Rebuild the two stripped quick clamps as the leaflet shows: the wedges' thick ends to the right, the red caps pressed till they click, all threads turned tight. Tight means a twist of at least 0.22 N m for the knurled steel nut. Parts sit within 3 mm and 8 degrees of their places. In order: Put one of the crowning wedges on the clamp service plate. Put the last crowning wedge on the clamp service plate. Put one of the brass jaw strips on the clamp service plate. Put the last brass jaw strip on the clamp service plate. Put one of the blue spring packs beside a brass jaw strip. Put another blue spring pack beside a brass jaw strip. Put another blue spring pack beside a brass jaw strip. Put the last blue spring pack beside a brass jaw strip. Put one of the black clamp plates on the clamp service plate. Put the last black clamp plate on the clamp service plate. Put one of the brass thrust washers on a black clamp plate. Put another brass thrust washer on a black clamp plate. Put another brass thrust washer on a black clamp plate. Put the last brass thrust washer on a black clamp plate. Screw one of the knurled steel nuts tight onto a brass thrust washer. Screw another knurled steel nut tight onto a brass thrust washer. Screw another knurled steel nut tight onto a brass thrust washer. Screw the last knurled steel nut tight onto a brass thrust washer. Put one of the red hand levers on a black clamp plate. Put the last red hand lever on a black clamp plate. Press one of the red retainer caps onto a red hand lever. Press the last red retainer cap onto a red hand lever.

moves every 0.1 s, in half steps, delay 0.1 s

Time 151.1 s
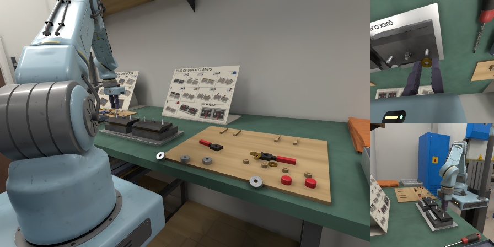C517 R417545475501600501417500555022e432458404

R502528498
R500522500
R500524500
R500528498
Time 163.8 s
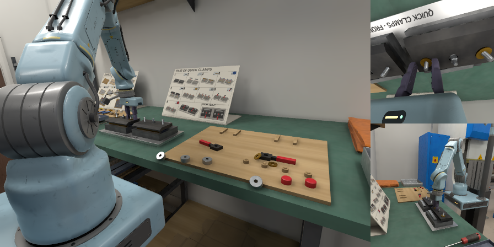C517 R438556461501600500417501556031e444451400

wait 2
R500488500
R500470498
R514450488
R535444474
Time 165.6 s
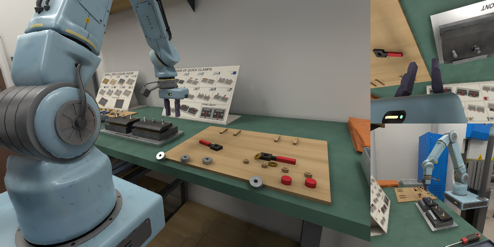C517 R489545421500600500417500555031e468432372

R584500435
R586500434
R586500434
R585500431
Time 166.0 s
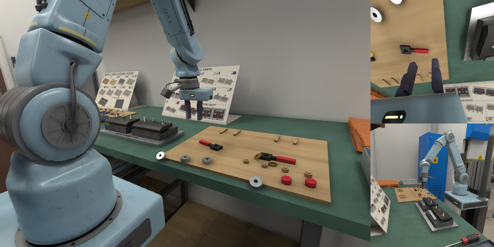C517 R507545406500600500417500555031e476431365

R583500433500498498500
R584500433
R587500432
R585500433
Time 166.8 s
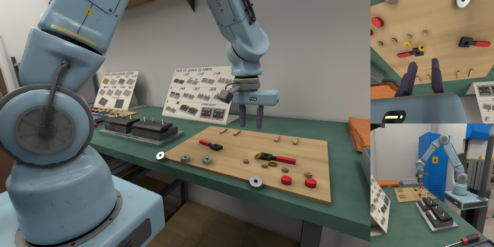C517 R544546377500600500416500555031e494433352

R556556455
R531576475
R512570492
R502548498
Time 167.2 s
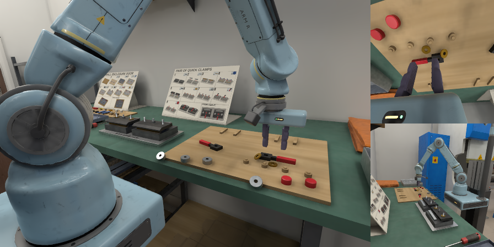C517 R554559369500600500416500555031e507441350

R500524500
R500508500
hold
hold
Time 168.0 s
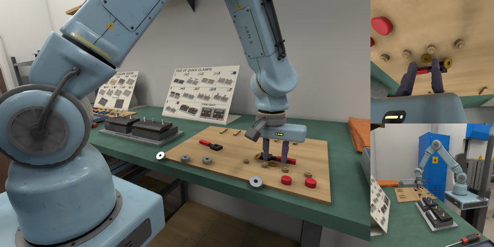C517 R554567369500600500416500555031e513446352

R500514500
R502504498
R502502498
hold
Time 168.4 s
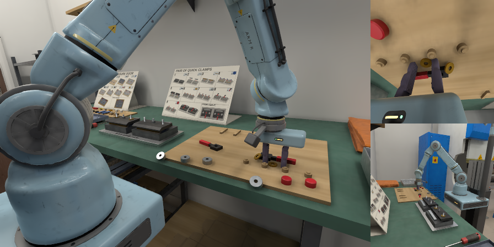C517 R554569368500600500416500555031e515448353

R502502500500500500487
hold
hold
R500502500
R500502500500500500496
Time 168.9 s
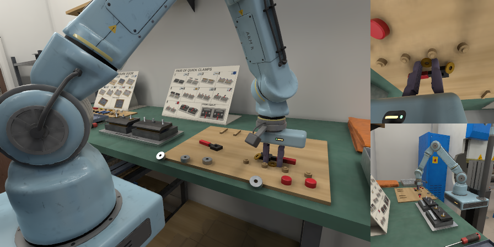C517 R554569368500600500416500555021e515448353

hold
hold
hold
R500484500
R498462500
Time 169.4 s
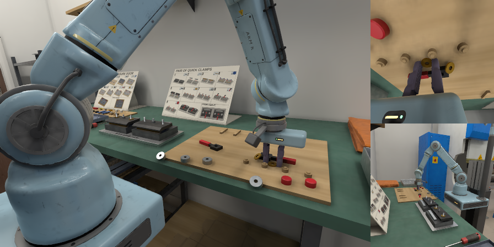C517 R554569368500600500416500555021e515448353

R495434503
R490416509
R472416524
R449430540
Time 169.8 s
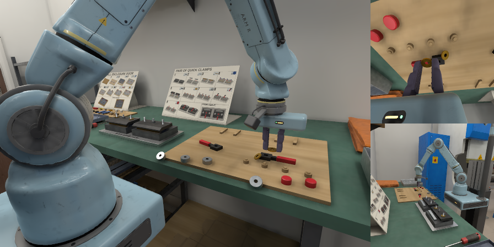C517 R554556369500600500416500555021e507440350

R431456557
R420480563
R417494567
R417498567
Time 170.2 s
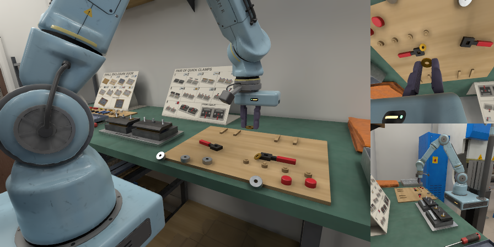C517 R540546380500600500416500555021e493433353

R417498567
R417498567
R415498569500502502500
R415498569
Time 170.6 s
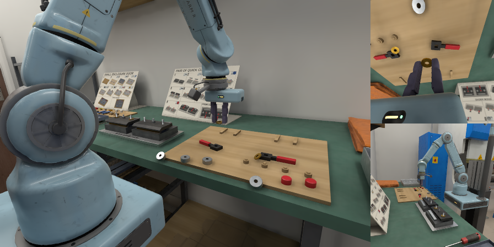C517 R522545395501600500416500555021e484431359

R418498565
R418498565
R417498567
R417500567
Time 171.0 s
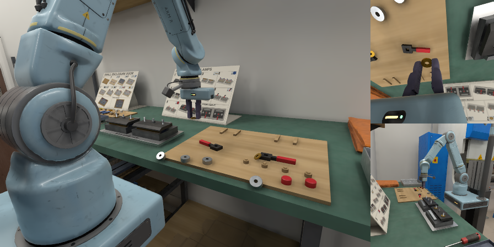C517 R504545409500600500417500556021e475431366

R415498569
R417498567
R417498567
R417498567
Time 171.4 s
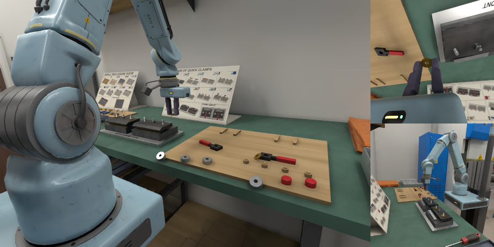C517 R486544424500600500417500556021e467432373

R416498567
R416498567
R422498562
R429500557
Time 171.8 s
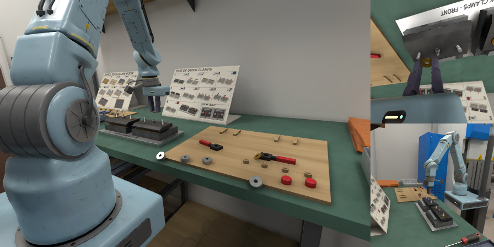C517 R467544439500600499417501556021e459436381

R448506542
R467512527
R486510512
R495504503
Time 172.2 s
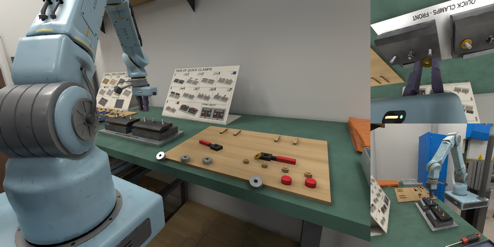C517 R456545448500600499417501556021e453440387

hold
hold
R502512500
R504524501
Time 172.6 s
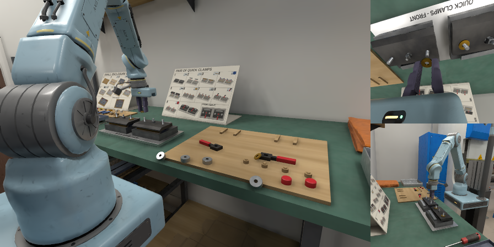C517 R455546449500600500417500556021e453440388

R504528501
R502522500
R500524498
R500526498
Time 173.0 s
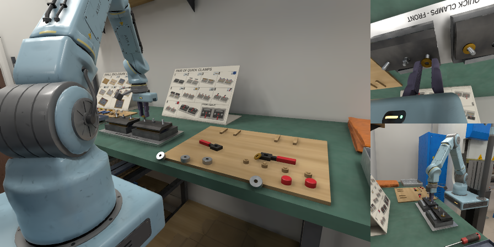C517 R456551449500600500417500556021e453442390

R500524500
R500518500
R500510500
R500504500
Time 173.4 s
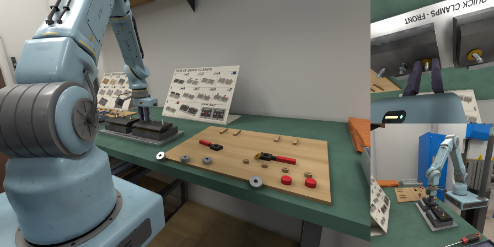C517 R456556449500600500417500556021e453445393

hold
hold
hold
R500502500500500500510
hold
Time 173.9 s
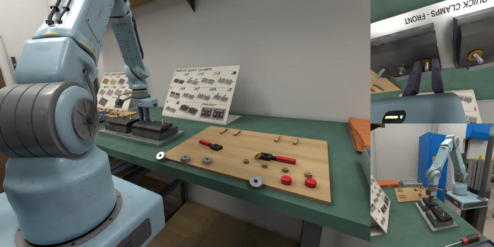C517 R456556449500600500417500556021e453445393

hold
hold
hold
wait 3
R500486502
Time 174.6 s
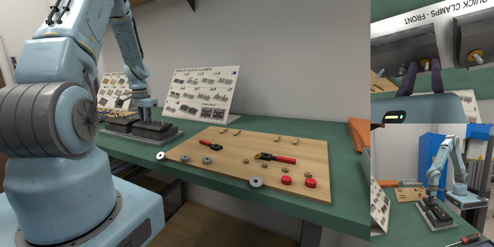C517 R456556449501600500417501556030e453445393

R500470500
R510452491498494500500
R524448478494488497500
R548464457489474494500
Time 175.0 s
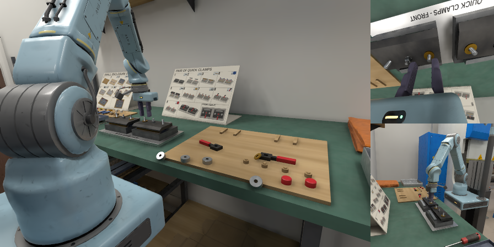C517 R457549448501600499415502553031e454442390

R569486439483460491500
R581498431481454491500
R583500429481454491500
R584500427480454488500
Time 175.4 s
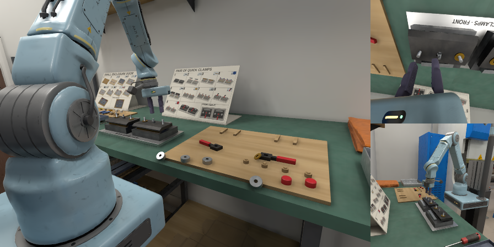C517 R472545434509599488404512526031e459438383

R583500429480454488500
R585498429480452488500
R585498429482454489500
R583500431482454489500
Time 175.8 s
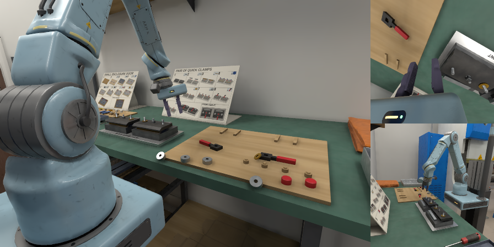C517 R491545419522595479403520489031e463435378

R585498429480454488500
R585498429480454488500
R585498431482454489500
R585498431482454489500
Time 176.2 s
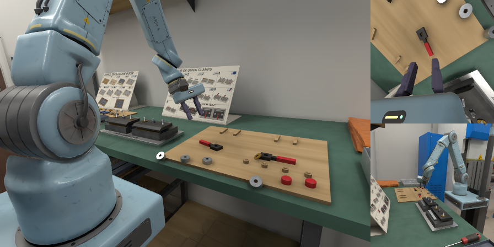C517 R509545403537590476415523453031e467433374

R585498431482454489500
R585498431482454489500
R582498435482454489500
R575500442484458489500
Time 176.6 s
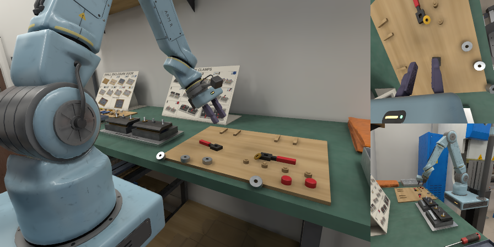C517 R527545389551583480438520424031e470432370

R563500450485464491500
R554502457487470492500
R547514463489474492500
R538526470489478494500
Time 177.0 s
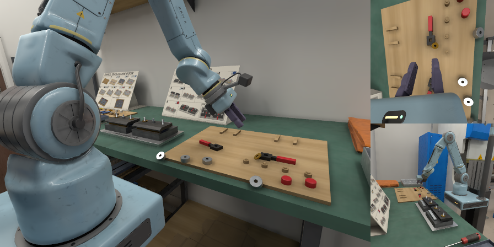C517 R541545378561578486461514409031e474432370

R531538475491480494500e561522498
R523560484e583536504
R514576490
R504570499
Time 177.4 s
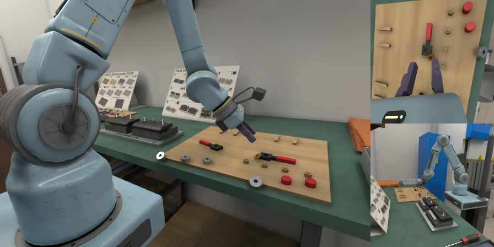C517 R546556373564576489472510405031e486438371

R500548500
R500522500
hold
hold
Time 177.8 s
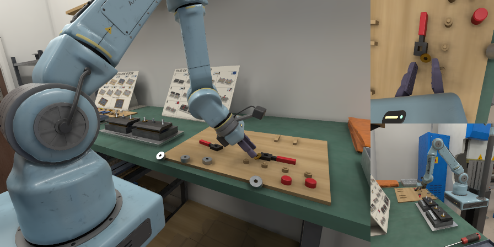C517 R547565373564576489472510405031e496446376

R500500500500498500500
R502502500494494501500
R504502499489488502500
R508506501487486502500
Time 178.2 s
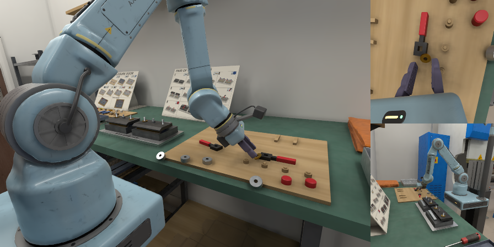C517 R547565373564576489475507403031e496446376

R511510498489488502500
R512512500493494503500
R513512498
hold
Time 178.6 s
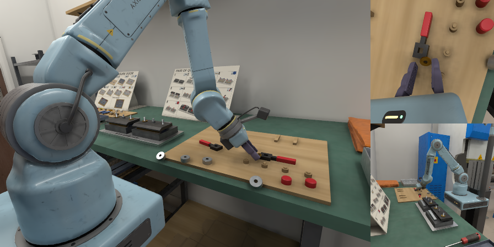C517 R549567373564576489482501402031e497448378

R502502502
hold
R500500502500500500487
hold
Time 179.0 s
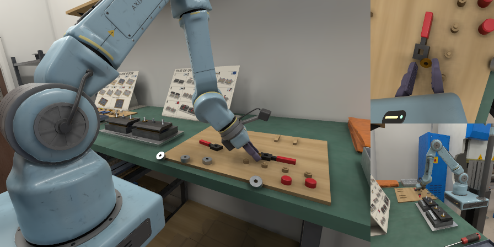C517 R550568373564576489482501402031e498449378

hold
hold
hold
R500500500500500500496
hold
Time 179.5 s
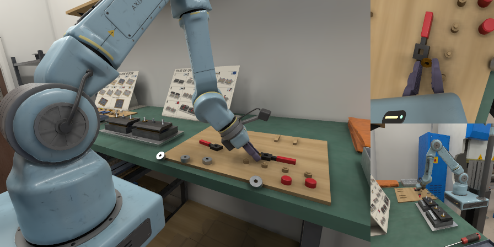C517 R550568373564576489482501402021e498449378

hold
R500482500
R500462500
R496438501
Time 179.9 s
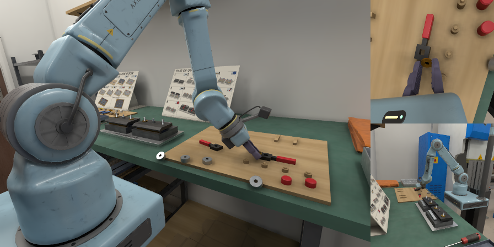C517 R550565373564576489482501402021e497448378

R493422505
R483426513502506500500
R474440520506512501500
R471462526508520503500
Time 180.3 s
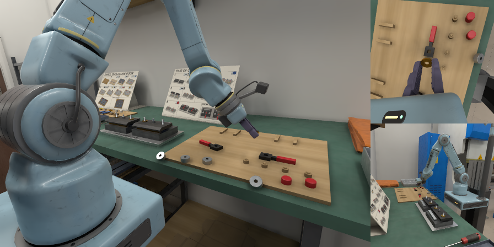C517 R547550375563577488479502402021e484437372

R472480524511526506500
R471488526513530506500
R460492530515536507500e490492490
R446496541517542507500
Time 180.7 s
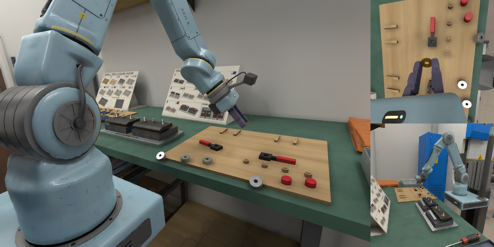C517 R541545381558580483460509409021e474434372

R437500550519546509500
R434500554519548509500
R434500552519548509500
R434500554519548509500
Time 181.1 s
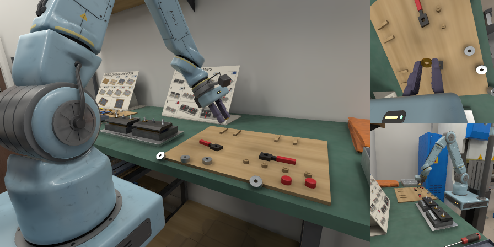C517 R527544391546586476431518430021e472433371

R434500554519548509500
R434500554521548510500
R436500554521546510500
R436500554519546509500
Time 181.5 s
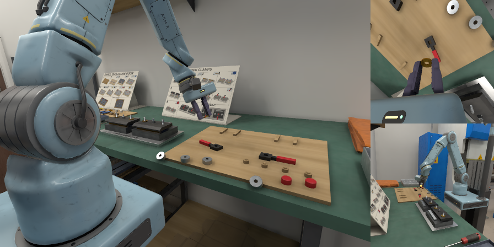C517 R513544403531592476410521462021e470433373

R436500554519546509500
R436498554521548510500
R436498554521548510500
R436498556519546509500
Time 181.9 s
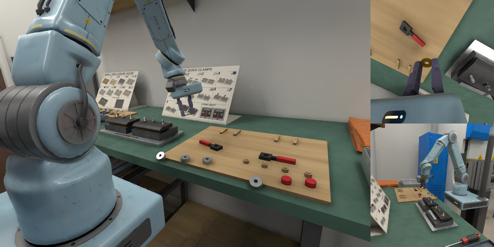C517 R499544415517597481402518499021e467434375

R436500556519546509500
R438498556519546509500
R440500555519546509500
R442500553521546510500
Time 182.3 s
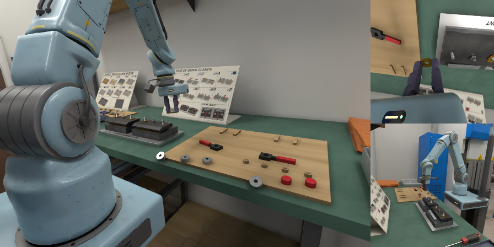C517 R485544427506599491407509535021e464434377

R456504541515536507500
R471510527510520504500
R485510514504508503500
hold
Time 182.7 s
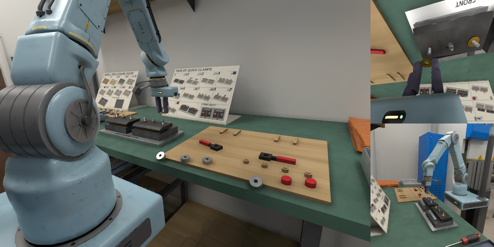C517 R477545435501600499417501555021e461435380

hold
R500514500
R500528500
R500530498
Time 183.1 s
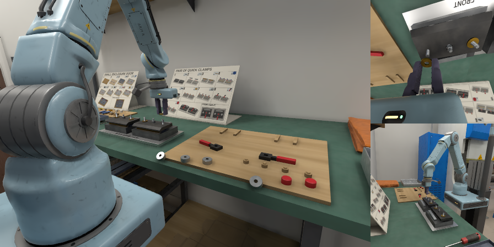C517 R476547435501600499417501555021e461436381

R502524498
R500524498
R500526500
R500526500
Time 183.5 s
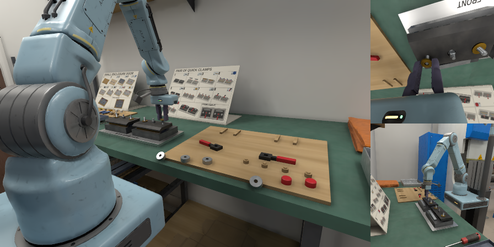C517 R477553435500600499417501555021e462439384

R500520500
R500512500
hold
hold
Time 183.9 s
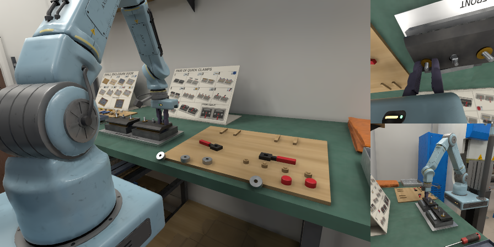C517 R477556435500600499417501555021e463440387

R500500500
hold
hold
hold
R500500500500500500510
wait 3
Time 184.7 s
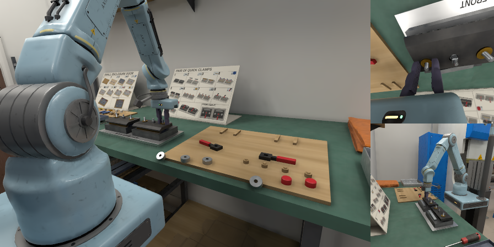C517 R477556435500600499417501555029e463440387

hold
hold
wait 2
R500492500
R500480500
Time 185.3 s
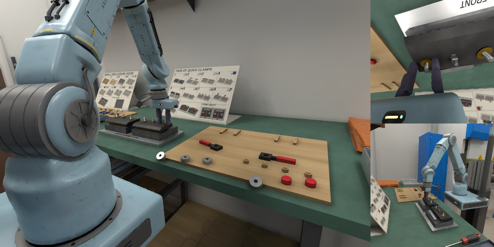C517 R476556435500600499417501555031e463440387

R500460500
R500448500
R500452500
R500468498
